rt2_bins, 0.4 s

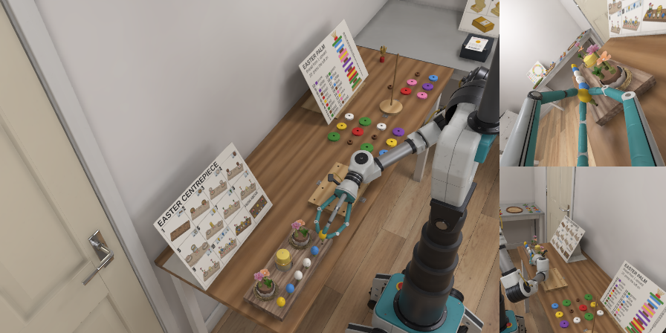R 335 155 78, 1 96 -29, 26 -28 -92, 24, tips 0 -17 199, 17 10 199, -15 9 200. Base. Camera -114 1028 1388, 46 -54 -70, -82 -56 -10

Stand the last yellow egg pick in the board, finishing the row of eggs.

0 127 131 122 128 128 128 242 128 128 128 128 128 128 128 128 128 128 128 128
